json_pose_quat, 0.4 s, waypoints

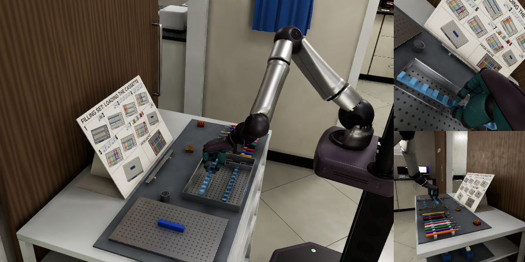R 457 327 924, 11 -2 -99, 99 12 10, 1, tips 15 34 124, 16 56 126, 6 45 63, -10 43 56, -22 42 51. Base. Camera 58 1297 1646, 38 -79 -48, -89 -45 5
{"arm": {"position": [0.457, 0.327, 0.924], "rotation": [0.045, 0.661, 0.749, 0.029], "gripper": 0.001, "thumb": [0.015, 0.034, 0.124], "index": [0.016, 0.056, 0.126], "middle": [0.006, 0.045, 0.063], "ring": [-0.010, 0.043, 0.056], "little": [-0.022, 0.042, 0.051]}, "base": [0.000, 0.000, 0.000]}

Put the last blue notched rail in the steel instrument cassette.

{"arm": {"position": [0.458, 0.330, 0.914], "rotation": [0.077, 0.663, 0.742, 0.065], "gripper": 0.000, "thumb": [0.016, 0.048, 0.119], "index": [0.018, 0.043, 0.121], "middle": [0.006, 0.044, 0.063], "little": [-0.021, 0.041, 0.051]}}
